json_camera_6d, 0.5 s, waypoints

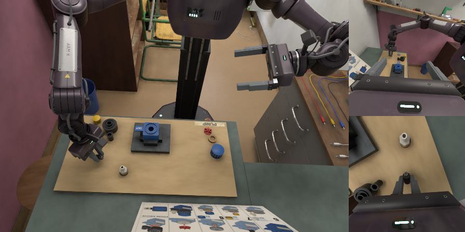R -275 144 777, 10 63 77, -39 73 -56, 18. L 179 -128 586, -97 5 25, 8 -86 50, 110. Base. Camera 783, 6 -58 -81
{"right": {"position": [-0.275, 0.144, 0.777], "rotation": [0.915, 0.245, -0.320, -0.390, 0.734, -0.556], "gripper": 0.018}, "left": {"position": [0.179, -0.128, 0.586], "rotation": [-0.244, -0.503, -0.829, 0.082, -0.863, 0.499], "gripper": 0.110}, "base": [0.000, 0.000, 0.000]}

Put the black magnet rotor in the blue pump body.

{"right": {"position": [-0.276, 0.158, 0.767], "rotation": [0.657, 0.022, -0.753, -0.587, 0.641, -0.494], "gripper": 0.012}, "left": {"position": [0.178, -0.128, 0.586], "rotation": [-0.245, -0.502, -0.829, 0.082, -0.863, 0.499], "gripper": 0.110}, "base": [0.000, 0.000, 0.000]}
